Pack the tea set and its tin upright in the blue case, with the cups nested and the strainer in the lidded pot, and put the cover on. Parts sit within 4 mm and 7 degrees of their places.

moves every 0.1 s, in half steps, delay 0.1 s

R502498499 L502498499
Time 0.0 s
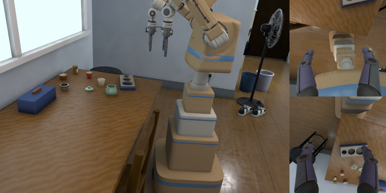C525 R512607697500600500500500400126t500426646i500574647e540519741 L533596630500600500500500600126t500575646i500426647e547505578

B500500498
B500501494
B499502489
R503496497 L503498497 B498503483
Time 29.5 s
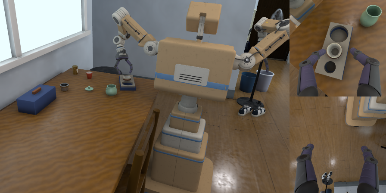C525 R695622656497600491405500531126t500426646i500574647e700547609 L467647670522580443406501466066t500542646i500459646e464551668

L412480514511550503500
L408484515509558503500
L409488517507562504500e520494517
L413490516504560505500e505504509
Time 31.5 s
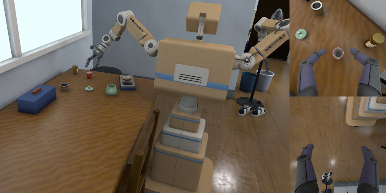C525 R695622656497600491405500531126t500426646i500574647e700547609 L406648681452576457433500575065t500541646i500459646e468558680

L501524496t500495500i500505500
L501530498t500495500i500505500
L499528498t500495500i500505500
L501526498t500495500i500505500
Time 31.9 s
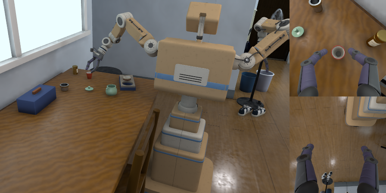C525 R695622656497599491405500531126t500426646i500574647e700547609 L405655681452576457433501575052t500534646i500466646e466562682

L501520498t500495500i500505500
L501510498t500495500i500505500
Lt500495500i500505500
Lt500495500i500505500
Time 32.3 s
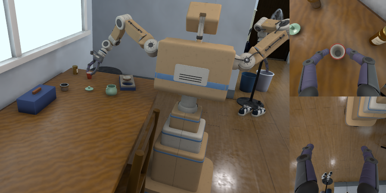C525 R695622656497600491405500531126t500426646i500574647e700547609 L406658681452576457433500575041t500528646i500471647e465564682

Lt500498500i500503500
Lt500495499i500510498
Lt500491497i500516495
Lt500490497i500517495
Lt500488496i500517495
L501492498t500488497
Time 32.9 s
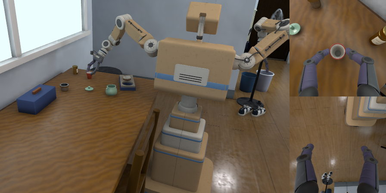C525 R695622656497599491405500531126t500426646i500574647e700547609 L406658681452576457433500575039t500528646i500473646e465564682

L503478497
L507460496500498500500
L522448489500490500500
L539442484500482500500
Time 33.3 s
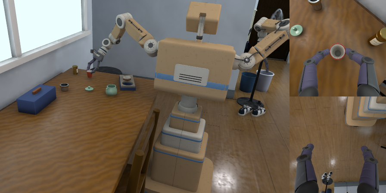C525 R694622656497599491405500531126t500426646i500574647e700547609 L407653681453577456432500574038t500527646i500472646e467559681

L556446479500472500500
L570454475500466500500
L578466475500462500500
L582474475500460500500
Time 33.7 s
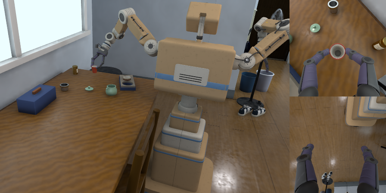C525 R695622656497599490405500531126t500426646i500574647e700547609 L420642676462577448419500558038t500527646i500472646e471551678

L585480477498462499500
L585484479498462499500
L588488480499460498500
L589488482499460498500
